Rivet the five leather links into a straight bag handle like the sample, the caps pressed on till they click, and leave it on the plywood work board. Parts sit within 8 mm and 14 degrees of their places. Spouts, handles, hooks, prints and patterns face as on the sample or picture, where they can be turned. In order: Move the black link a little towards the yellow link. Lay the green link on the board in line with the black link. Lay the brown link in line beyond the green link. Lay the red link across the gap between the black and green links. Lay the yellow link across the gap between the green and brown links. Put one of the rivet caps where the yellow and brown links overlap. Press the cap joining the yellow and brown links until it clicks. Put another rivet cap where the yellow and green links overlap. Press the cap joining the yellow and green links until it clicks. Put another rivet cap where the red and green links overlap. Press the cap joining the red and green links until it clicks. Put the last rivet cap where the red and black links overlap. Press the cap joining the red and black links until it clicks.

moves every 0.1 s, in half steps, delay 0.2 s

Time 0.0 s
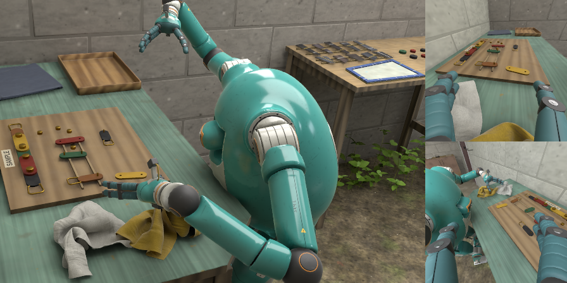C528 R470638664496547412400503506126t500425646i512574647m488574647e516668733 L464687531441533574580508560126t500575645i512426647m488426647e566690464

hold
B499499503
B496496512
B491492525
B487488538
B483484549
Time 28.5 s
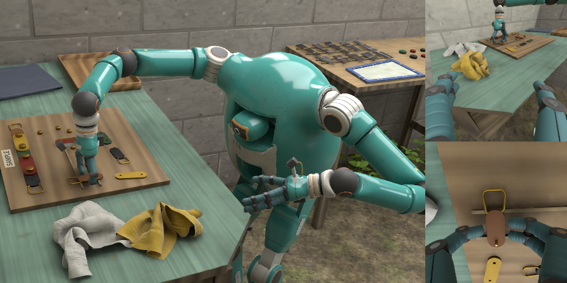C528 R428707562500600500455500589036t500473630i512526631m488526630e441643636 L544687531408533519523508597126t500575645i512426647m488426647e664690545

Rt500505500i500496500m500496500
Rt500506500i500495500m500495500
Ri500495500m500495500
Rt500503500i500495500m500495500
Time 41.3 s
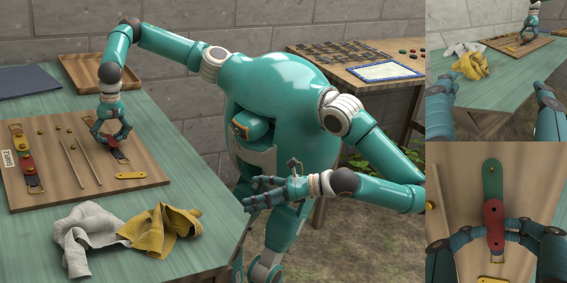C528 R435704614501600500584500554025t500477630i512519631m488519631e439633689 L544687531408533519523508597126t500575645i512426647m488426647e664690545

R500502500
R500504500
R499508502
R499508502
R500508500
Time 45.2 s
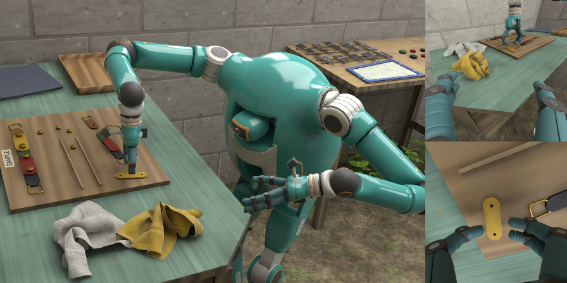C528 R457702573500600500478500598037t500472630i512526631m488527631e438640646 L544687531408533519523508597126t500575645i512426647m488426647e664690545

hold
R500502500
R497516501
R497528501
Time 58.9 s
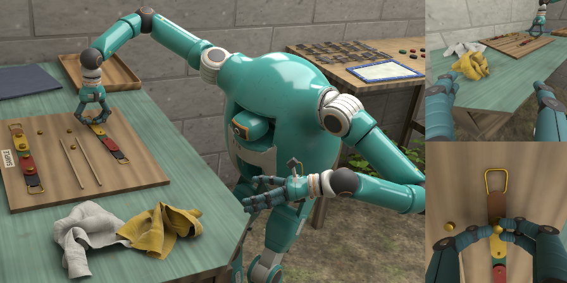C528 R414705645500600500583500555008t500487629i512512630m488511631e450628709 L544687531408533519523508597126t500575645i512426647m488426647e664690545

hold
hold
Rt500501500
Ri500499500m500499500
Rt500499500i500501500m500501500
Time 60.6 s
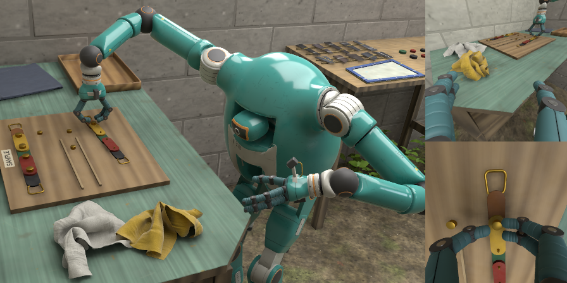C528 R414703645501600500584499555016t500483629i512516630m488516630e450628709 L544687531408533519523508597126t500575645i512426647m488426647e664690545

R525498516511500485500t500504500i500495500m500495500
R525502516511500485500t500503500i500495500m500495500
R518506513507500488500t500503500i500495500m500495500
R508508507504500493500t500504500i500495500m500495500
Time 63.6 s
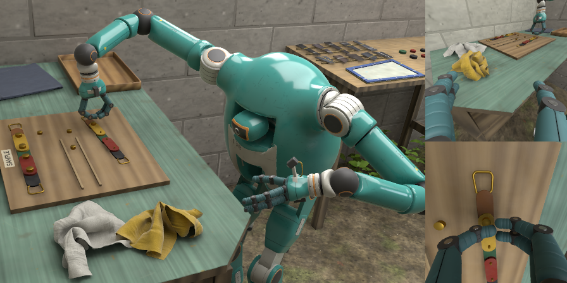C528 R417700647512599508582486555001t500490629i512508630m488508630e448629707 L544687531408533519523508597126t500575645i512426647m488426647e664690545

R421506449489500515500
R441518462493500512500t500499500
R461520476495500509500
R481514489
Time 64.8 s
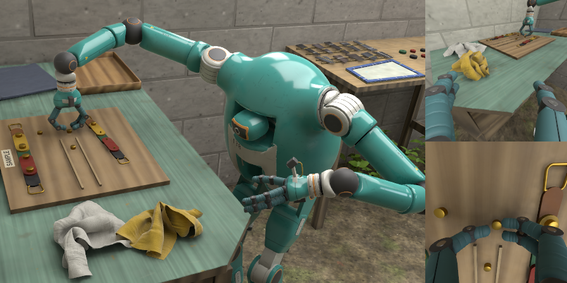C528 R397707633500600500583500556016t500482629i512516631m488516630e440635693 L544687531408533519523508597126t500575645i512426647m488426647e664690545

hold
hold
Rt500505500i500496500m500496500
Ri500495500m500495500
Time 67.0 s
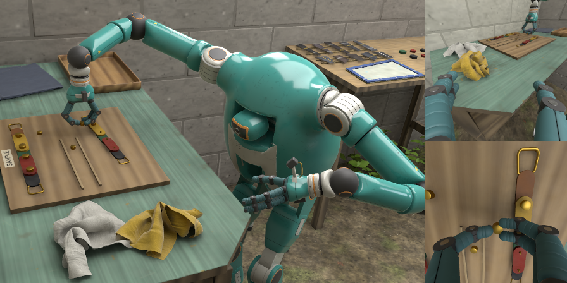C528 R407700632500600500583500556008t500487629i512512631m488512631e443632698 L544687531408533519523508597126t500575645i512426647m488426647e664690545

R557512493
R537516496
R517512498
R504504500501500498500
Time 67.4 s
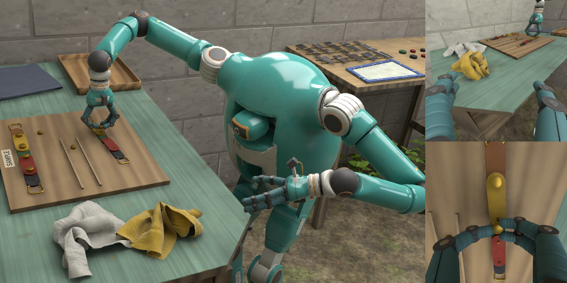C528 R424702631500600500583501556008t500487629i512512631m488512631e445630702 L544687531408533519523508597126t500575645i512426647m488426647e664690545

hold
hold
R492504502
R483508506
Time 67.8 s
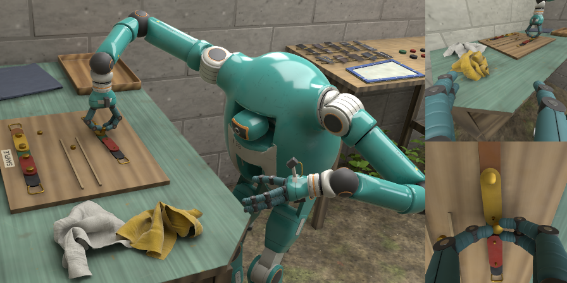C528 R426703631500600500583500556008t500487629i512512631m488512631e445630702 L544687531408533519523508597126t500575645i512426647m488426647e664690545

R485508506
R492508502
R497508501t500501500i500498499m500498499
R499508502
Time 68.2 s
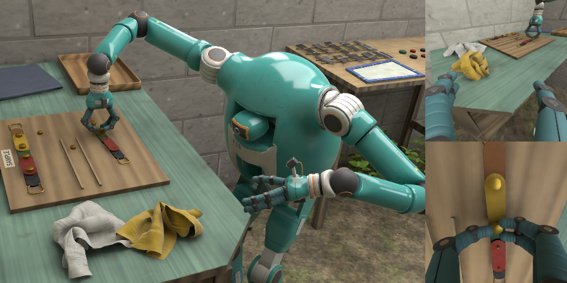C528 R423704632501600500583500556008t500487629i512512631m488512631e445630702 L544687531408533519523508597126t500575645i512426647m488426647e664690545

R500506500
R500506500
R500504500
hold
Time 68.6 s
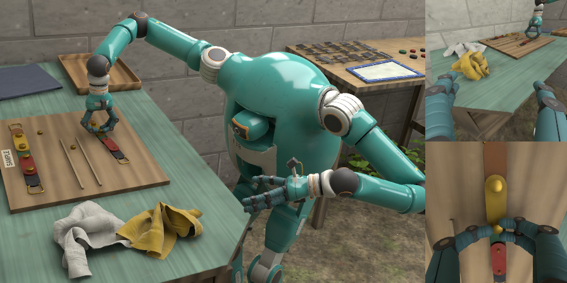C528 R423705632500600500583500556008t500486630i512512631m488512631e445631702 L544687531408533519523508597126t500575645i512426647m488426647e664690545

R500502500
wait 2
Rt500501500i500499500m500499500
Rt500499500i500501500m500501500
Rt500498500i500502500m500502500
Rt500496500i500504500m500504500
hold
Ri500503500
hold
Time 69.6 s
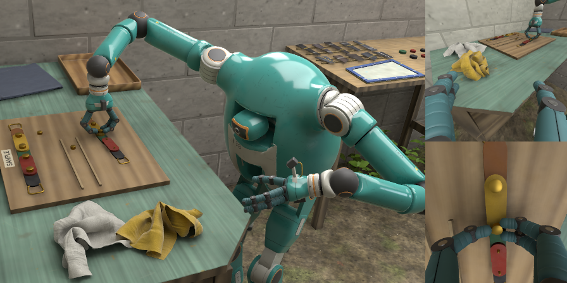C528 R423706632500600500583499556014t500483630i512514631m488514630e445631702 L544687531408533519523508597126t500575645i512426647m488426647e664690545

Rm500501500
R500492500
R500484500
R500480500501500498500
R503482502502500497500t500505500i500496500m500496500
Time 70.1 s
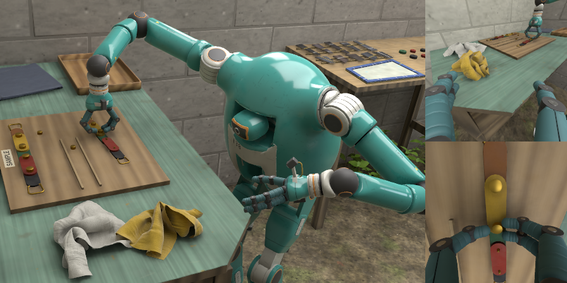C528 R423705632500600500583500556017t500482630i512516631m488516631e445631702 L544687531408533519523508597126t500575645i512426647m488426647e664690545

R510486506505500491500t500506500i500495500m500495500
R518492513508500486500i500495500m500495500
R523498516511500485500t500504500i500495500m500495500
R525502516511500485500t500503500i500495500m500495500
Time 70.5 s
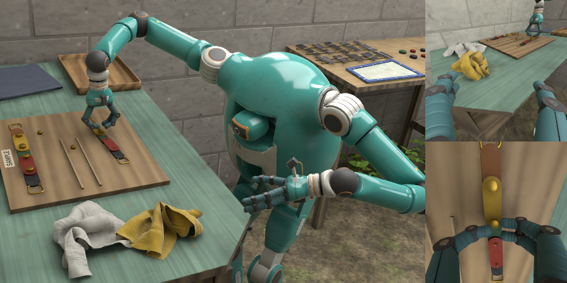C528 R424701633505600503583494555009t500486630i512513631m488513631e445630702 L544687531408533519523508597126t500575645i512426647m488426647e664690545

R518506513507500488500t500503500i500495500m500495500
R509508505504500493500t500504500i500495500m500495500
Rt500504500i500496500m500496500
R500502500t500500499i500499499m500499499
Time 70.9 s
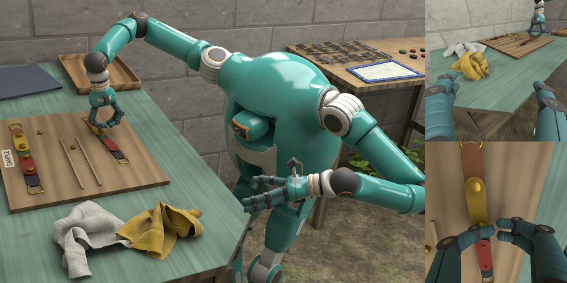C528 R429702636514599508582484555001t500490630i512508631m488508631e445631701 L544687531408533519523508597126t500575645i512426647m488426647e664690545

Rt500502498i500497499m500498499
Rt500505497i500495498m500496498
Rt500507496i500494497m500494497
R500504500
R500510500t500502499i500498499m500498499
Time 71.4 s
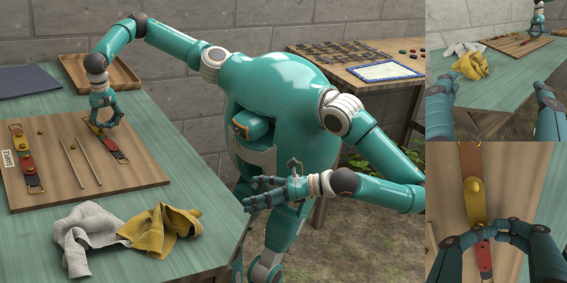C528 R429702636515598509582483555000t500494628i512503630m488503630e444631701 L544687531408533519523508597126t500575645i512426647m488426647e664690545

R501514498t500500501i500500501m500500501
R501516498
R500518500
R502524501
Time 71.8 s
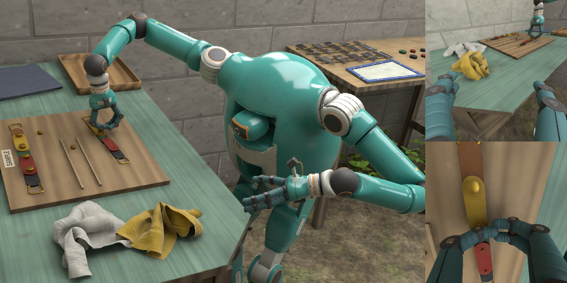C528 R429704636515599509582483555000t500495628i512503630m488503630e444631701 L544687531408533519523508597126t500575645i512426647m488426647e664690545

R502526501t500499501i500500499
R502528501
hold
Ri500499500
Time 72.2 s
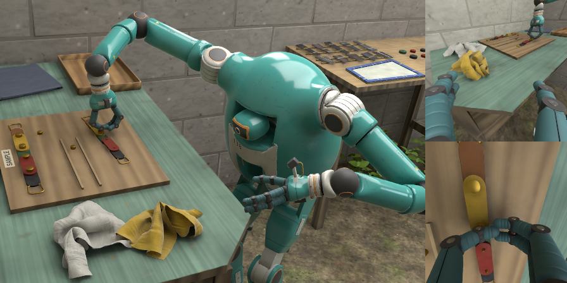C528 R429704635512599507582485555000t500496627i512504630m488504630e444631701 L544687532408533519523508597126t500575645i512426647m488426647e664690545

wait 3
R503514502
R503504502
R503492502i500498500
R499482502
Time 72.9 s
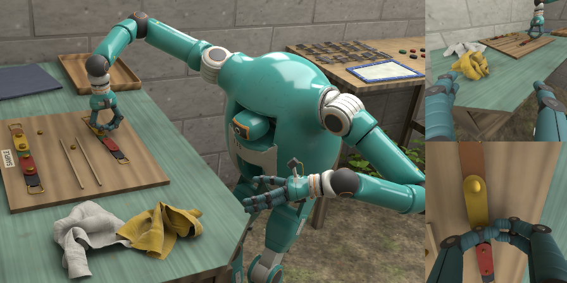C528 R429704635512599507583486555000t500496627i512504630m488504630e444631701 L544687531408533519523507597126t500575645i512426647m488426647e664690545

R488474498501496498500t500497501i500502500m500502500e499490493
R473474494500492500500t500492501i500508500m500509500
R448480491498486503500t500489501i500511500m500511500
R425490487497480505500t500491500i500510500m500510500
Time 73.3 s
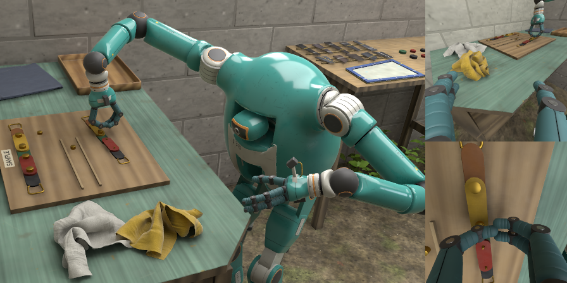C528 R428701636514599509582483555000t500494629i512504631m488504631e444631700 L544687531408533519523508597126t500575645i512426647m488426647e664690545

R412496485496476507500
R409500486494474506500
R408500485493474508500i500502500m500502500
R408500485493474508500i500501500m500501500
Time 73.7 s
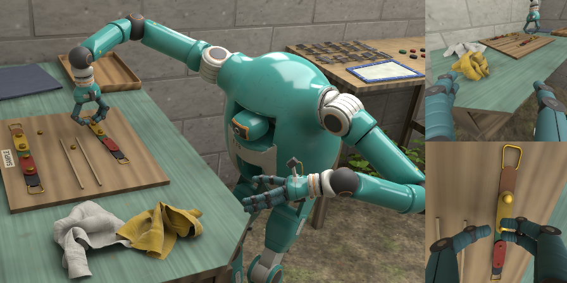C528 R413698633510599509574487566014t500483630i512515630m488515631e442632695 L544687531408533519523508597126t500575645i512426647m488426647e664690545

R407500486493474508500
R408502487493476508500
R411506487493476508500
R417512485493478505500
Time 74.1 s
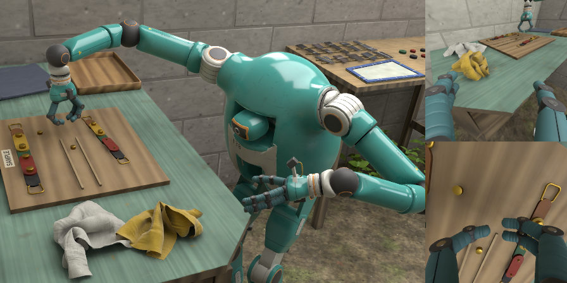C528 R393698630505600505560493580017t500482629i512516631m488516631e438636685 L544687531408533519523508597126t500575645i512426647m488426647e664690545

R437520490494482506500
R460526494497488505500
R480520498
R494508499
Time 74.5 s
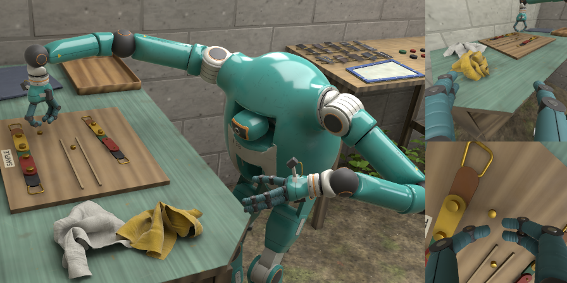C528 R377701627502600501547499588017t500482629i512516631m488516631e435641672 L543687531408533519523508597126t500575645i512426647m488426647e664690545

hold
hold
R500516500
R502528501
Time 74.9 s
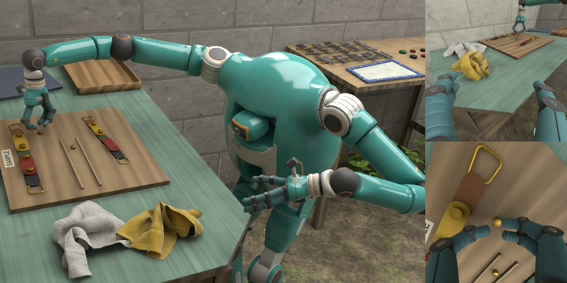C528 R374703627500600500545499590017t500482629i512516631m488516631e435642670 L544687531408533519523508597126t500575645i512426647m488426647e664690545

R503528499
R500520500
R500512500
R500506500
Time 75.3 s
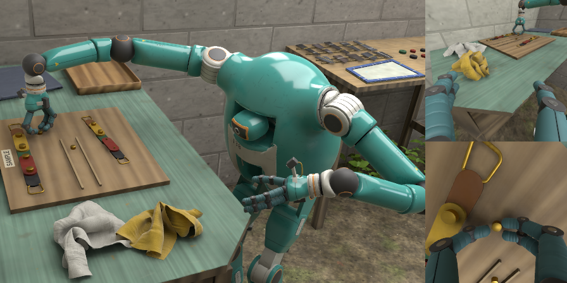C528 R374708627500600500545499590017t500482629i512516631m488516631e435644671 L544687531408533519523508597126t500575645i512426647m488426647e664690545

hold
R500502500
Rt500505500i500496500m500496500
Ri500495500m500495500
Rt500505500i500495500m500495500
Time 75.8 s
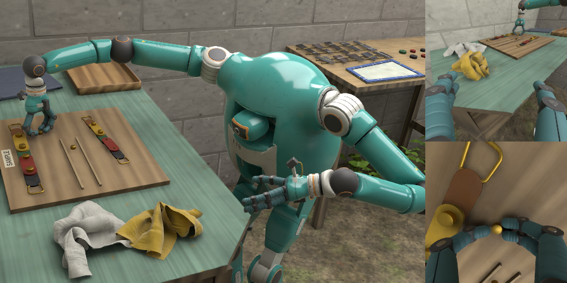C528 R374709627500600500545500589017t500482629i512516631m488516631e435645670 L544687531408533519523508597126t500575645i512426647m488426647e664690545

Rt500504500i500495500m500495500
Rt500499499i500499499m500499499
Rt500500499m500499499
hold
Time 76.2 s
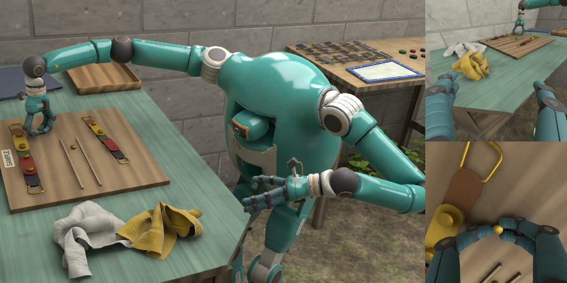C528 R374709627500600500545500589008t500487630i512512631m488512631e435645670 L544687531408533519523508597126t500575645i512426647m488426647e664690545

Rt500503499i500498499m500498499
hold
Rt500502499
hold
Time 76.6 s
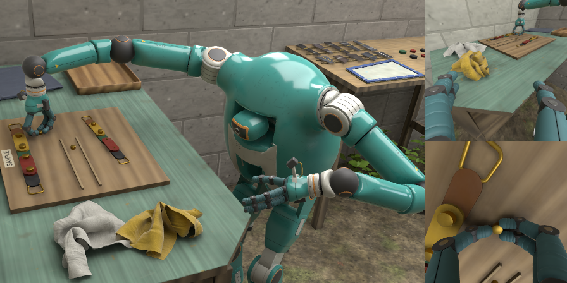C528 R374709627500600500545500589009t500486629i512512630m488512631e435645670 L544687531408533519523508597126t500575645i512426647m488426647e664690545

R500498500
R500490500
R500478500e502484501
R505466498e503478506
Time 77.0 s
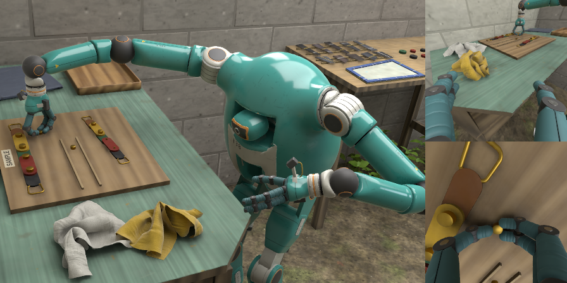C528 R374709627500600500545499590008t500486629i512512630m488512631e435645670 L544687531408533519523508597126t500575645i512426647m488426647e664690545

R514460499500504500500e505476516
R540462495498510499500
R567474492499518497500
R588486490501522498500
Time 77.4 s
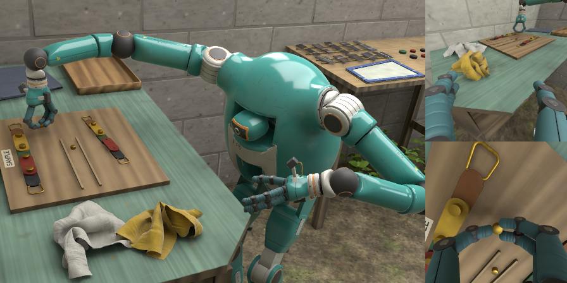C528 R377701626500600500547500588008t500486629i512512630m488512631e435641672 L544687531408533519523508597126t500575645i512426647m488426647e664690545

R601496488501526498500
R606500487501528498500
R606500487499528497500
R605500486499528497500
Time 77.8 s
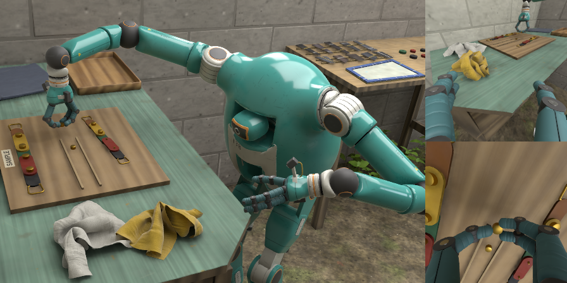C528 R396699624500600500561500579008t500486629i512512630m488512631e438635685 L544687531408533519523508597126t500575645i512426647m488426647e664690545

R605502486501528498500
R602506486501526498500
R595510487499524497500
R571516492499518497500
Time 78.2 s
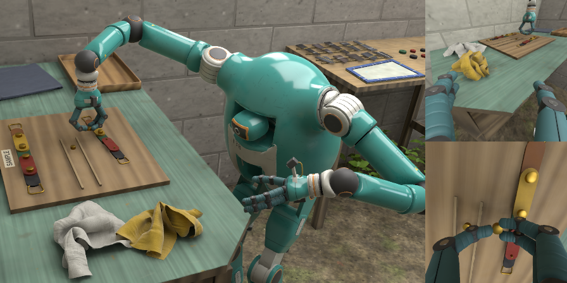C528 R419699621500600500576500565008t500486629i512512630m488512631e441632692 L544687531408533519523508597126t500575645i512426647m488426647e664690545

R545522493501512498500
R521516496501506498500
hold
R500500500
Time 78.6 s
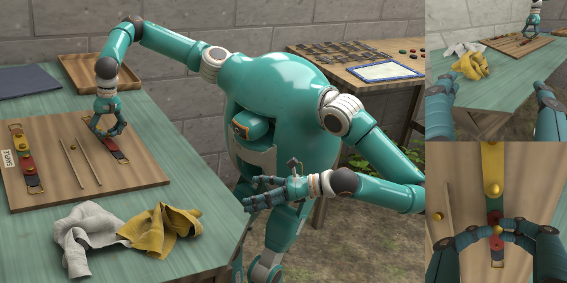C528 R432702619500600500583500556008t500486629i512512630m488512631e441632693 L544687531408533519523508597126t500575645i512426647m488426647e664690545

hold
R499502502
R491504504
R484508507
R487508507
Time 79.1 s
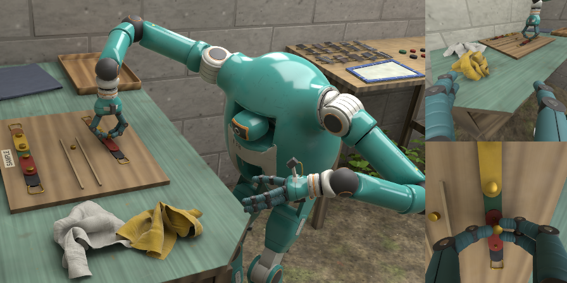C528 R432703619501600500583500556008t500486629i512512630m488512631e441633693 L544687531408533519523508597126t500575645i512426647m488426647e664690545

R493508505
R499508502
R500508500
R500506500
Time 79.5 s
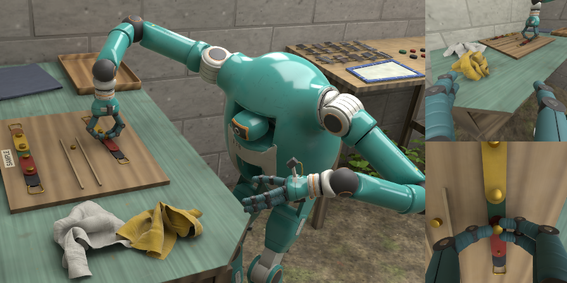C528 R430705621501600500583499555008t500486629i512512630m488512631e441633694 L544687531408533519523508597126t500575645i512426647m488426647e664690545

R500506500
R500504500
hold
hold
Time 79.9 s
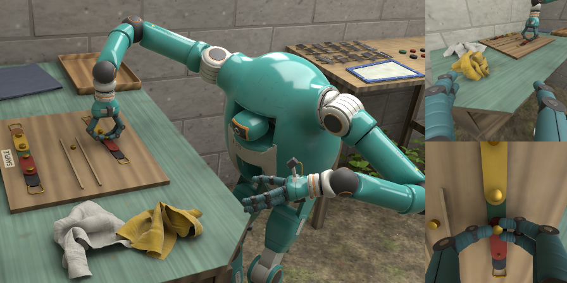C528 R430706621501600500583500556008t500486629i512512630m488512630e441633694 L544687531408533519523508597126t500575645i512426647m488426647e664690545

Rt500501500i500499500m500499500
Rt500500501i500500501m500500501
Rt500498500i500502500m500502500
R500502500t500497500i500503500m500503500
Rt500497500i500503500m500503500
Rt500498500m500503500
Ri500502500
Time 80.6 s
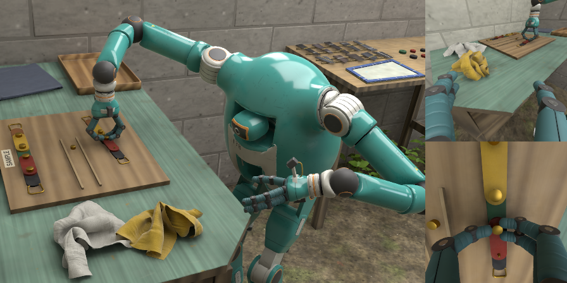C528 R430706621501600500583499556012t500485629i512514630m488513631e441633694 L544687531408533519523508597126t500575645i512426647m488426647e664690545

hold
R500496500
R500486500
R500480500
R502480501501500498500
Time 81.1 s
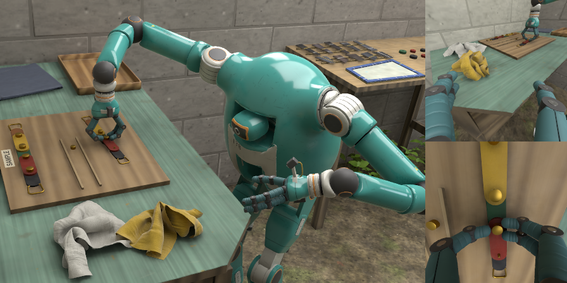C528 R430706621501600500583500556016t500483629i512516631m488516631e441633694 L544687531408533519523508597126t500575645i512426647m488426647e664690545

R507484504504500493500t500506500i500495500m500495500e502488497
R516490509507500488500e499492493
R522494515511500485500i500495500m500495500
R525502516512500484500t500503500i500495500m500495500
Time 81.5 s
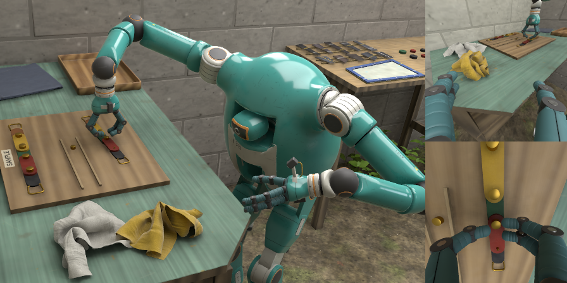C528 R431702621503600501583497555014t500484629i512516631m488515631e441632694 L544687531408533519523508597126t500575645i512426647m488426647e664690545

R520504514510500487500t500503500i500495500m500495500
R513506510505500491500t500503500i500495500m500495500
R505506503502500497500t500504500i500495500m500495500
Rt500504500
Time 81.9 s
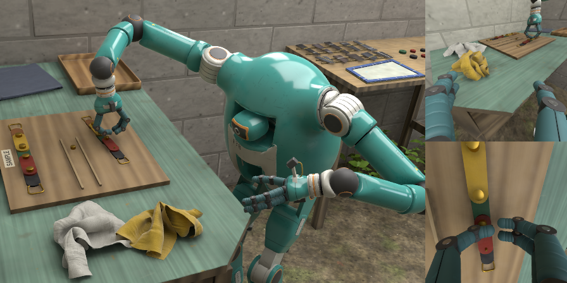C528 R435701624512599508582486555003t500489630i512510631m488510631e441632693 L544687531408533519523508597126t500575645i512426647m488426647e664690545

Rt500501499i500499499m500498499
R500500500t500503498i500497498m500496498
Rt500506496i500494497m500494497
R500502500t500507496i500494497m500494497
R500508500t500502499i500497499m500498499
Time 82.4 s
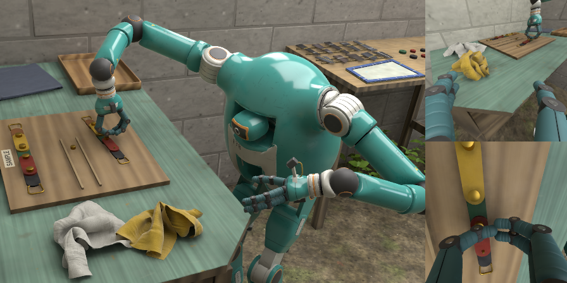C528 R436702625515598509582483555000t500493629i512505630m488504630e441632692 L544687531408533519523508597126t500575645i512426647m488426647e664690545

R501512498t500499500i500500501m500501500
R501514498
R500518500
R500522500t500500501m500499500
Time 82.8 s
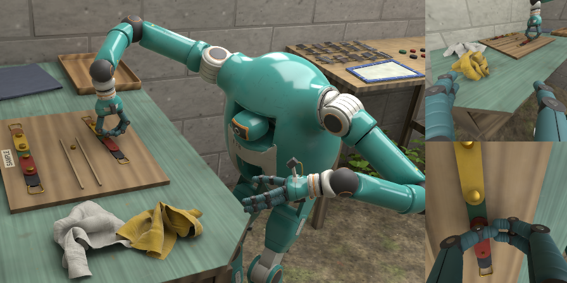C528 R436704625514599509582483555000t500495628i512503630m488503630e441633692 L544687531408533519523508597126t500575645i512426647m488426647e664690545

R501526503i500499499
R501528503
R501528503i500499500
Ri500499500
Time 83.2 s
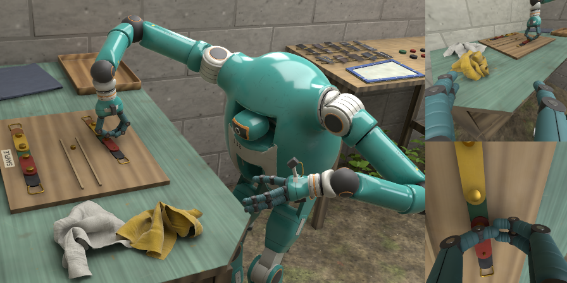C528 R436704624513599508582485555000t500496627i512504630m488504630e441633692 L544687532408533519523508597126t500575645i512426647m488426647e664690545

R503526504
hold
hold
R503528504
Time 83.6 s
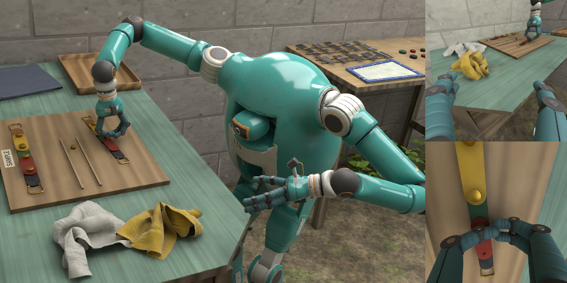C528 R436705624512599507583486555000t500497627i512504630m488504630e441633693 L544687531408533519523507597126t500575645i512426647m488426647e664690545

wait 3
R503516504
R503504504
R503492504
R501482503503498495500
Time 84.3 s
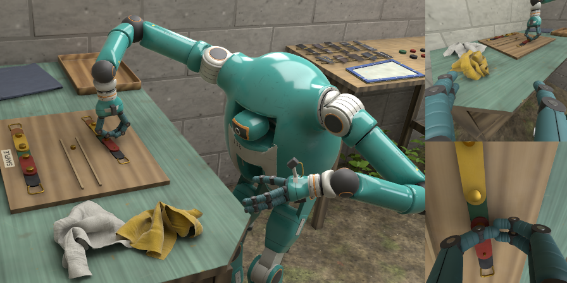C528 R436704624512599508582486555000t500496627i512504630m488504630e441633693 L544687531408533519523507597126t500575645i512426647m488426647e664690545

R493476496501488498500t500497501i500502500m500502500
R482478487499472502500t500492501i500508500m500508500
R466486479497446505500t500488501i500511500m500511500
R452494471494424506500i500510500m500510500
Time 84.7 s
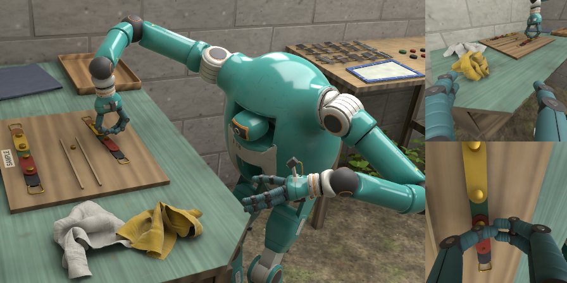C528 R436701624514599509580483558000t500494629i512504631m488504631e441632692 L544687531408533519523508597126t500575645i512426647m488426647e664690545

R444498466493414505500e488504464
R440500464491408504500
R440500464489406503500
R441502467487406502500i500501500m500501500
